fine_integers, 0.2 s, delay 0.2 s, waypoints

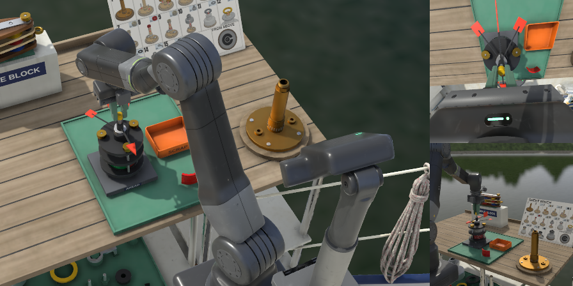R 576 87 234, 1 0 -100, 0 -100 0, 15. Base. Camera -602 515 1580, 56 -34 -76, -46 -89 6
57569,8750,23431,31414,-4,109,1476,0,0,0

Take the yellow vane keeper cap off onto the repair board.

54672,6827,25333,31428,3,0,0,70,84,-10
